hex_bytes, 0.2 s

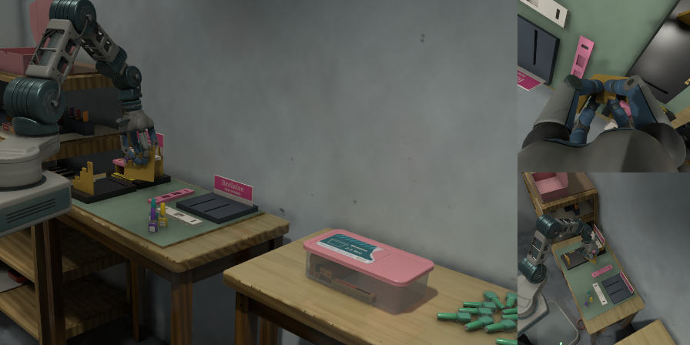R -351 506 1831, 19 98 -7, -49 16 86, 9, tips 0 -14 156, 14 0 157, 0 14 157, -13 0 157. Camera 635, 1 28 96, 100 -4 0

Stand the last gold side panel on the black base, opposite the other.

9459A6790884838A8BFFF800800800800800800800800800800800800
